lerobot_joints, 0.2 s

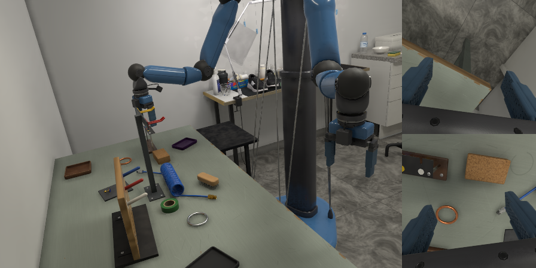R joints 14 25 82 0 -107 -14, 564 -338 183, 0 0 -100, 0 100 0, 94. L joints 39 27 78 0 -105 -39, 478 538 183, 0 0 -100, 0 100 0, 94. Torso joints 800. Base. Camera 1231 880 622, -58 -73 -36, -74 66 -13
{"right_j1.pos": 14.0, "right_j2.pos": 24.7, "right_j3.pos": 81.9, "right_j4.pos": 0.0, "right_j5.pos": -106.6, "right_j6.pos": -14.0, "right_grip.pos": 100, "left_j1.pos": 39.0, "left_j2.pos": 27.0, "left_j3.pos": 78.1, "left_j4.pos": 0.0, "left_j5.pos": -105.2, "left_j6.pos": -39.0, "left_grip.pos": 100, "t1.pos": 800.0, "forward.pos": 0.0, "left.pos": 0.0, "turn_left.pos": 0.0}

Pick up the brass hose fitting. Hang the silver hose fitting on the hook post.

{"right_j1.pos": 13.7, "right_j2.pos": 25.3, "right_j3.pos": 80.6, "right_j4.pos": -0.1, "right_j5.pos": -106.1, "right_j6.pos": -13.8, "right_grip.pos": 100, "left_j1.pos": 38.8, "left_j2.pos": 27.7, "left_j3.pos": 76.6, "left_j4.pos": -0.1, "left_j5.pos": -104.5, "left_j6.pos": -38.8, "left_grip.pos": 100, "t1.pos": 800.0, "forward.pos": 16.1, "left.pos": 6.9, "turn_left.pos": 0.0}
